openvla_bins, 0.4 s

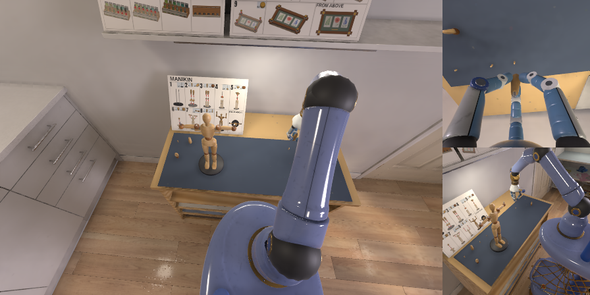R 360 -51 852, 0 57 82, -73 -56 39, 13, tips 0 -16 147, 12 7 147, -12 7 147. Base. Camera 790, 0 -57 -82

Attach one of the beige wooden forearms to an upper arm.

82 107 72 129 127 129 1 128 130 127 126 127 127 130 127 127 128 128 128
